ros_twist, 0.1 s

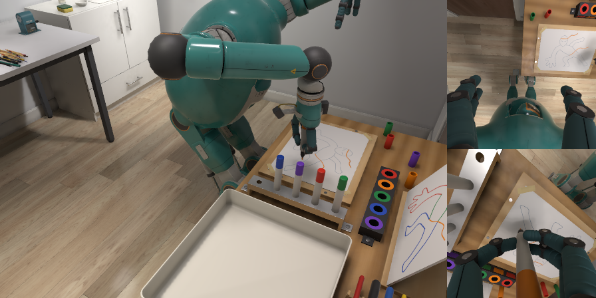R 405 -333 898, 0 10 -99, -61 79 9, 7, tips 0 -14 129, 12 10 131, -12 11 131. L 372 23 1128, 0 0 -100, 0 -100 0, 126, tips 0 75 145, 12 -74 147, -12 -74 147. Base. Camera 594 -1041 1424, -42 68 -60, 86 51 -1

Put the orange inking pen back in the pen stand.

right_twist: {linear: {x: -0.188, y: -0.122, z: 0.016}, angular: {x: -0.09, y: 0.12, z: -0.08}}
right_gripper: {position: 0.000}
right_thumb: {thumb_x: 0.000, thumb_y: 0.000, thumb_z: 0.000}
right_index: {index_x: 0.000, index_y: 0.000, index_z: 0.000}
right_middle: {middle_x: 0.000, middle_y: 0.000, middle_z: 0.000}
left_twist: {linear: {x: 0.000, y: 0.000, z: 0.000}, angular: {x: 0.00, y: 0.00, z: 0.00}}
left_gripper: {position: 0.126}
left_thumb: {thumb_x: 0.000, thumb_y: 0.000, thumb_z: 0.000}
left_index: {index_x: 0.000, index_y: 0.000, index_z: 0.000}
left_middle: {middle_x: 0.000, middle_y: 0.000, middle_z: 0.000}
cmd_vel: {linear: {x: 0.000, y: 0.000}, angular: {z: 0.00}}
